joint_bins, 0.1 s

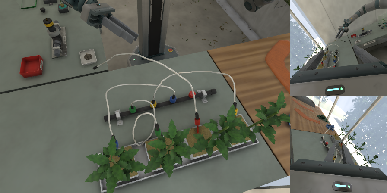R joints 109 90 -115 120 -56 16 -66, 599 -374 283, 73 61 -30, 67 -60 43, 27. L joints 45 26 -16 114 -79 74 -43, 563 40 356, 6 -98 -19, -95 0 -31, 128. Torso joints 732. Camera 1051 -488 676, -47 17 -87, 33 94 1

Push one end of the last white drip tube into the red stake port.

129 133 133 126 124 147 125 55 128 128 128 128 128 128 128 255 128
